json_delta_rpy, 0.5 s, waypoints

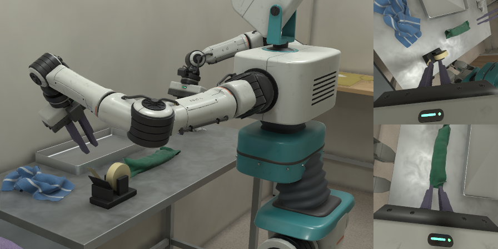R 478 -101 907, 0 38 -93, 100 1 0, 18. L 396 417 1004, 5 -54 -84, -25 -82 52, 18. Base. Camera -536 1354 1446, 53 -80 -28, -82 -56 3

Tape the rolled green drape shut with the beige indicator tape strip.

{"right": {"position": {"x": -0.2, "y": 0.0, "z": -0.2}, "rotation": {"roll": 0.0, "pitch": -0.1, "yaw": 0.0}}, "left": {"position": {"x": -8.8, "y": 27.0, "z": -27.8}, "rotation": {"roll": -3.8, "pitch": 10.7, "yaw": 10.1}}, "base": {"forward": 0.1, "left": -0.1, "turn_left": 0.0}}
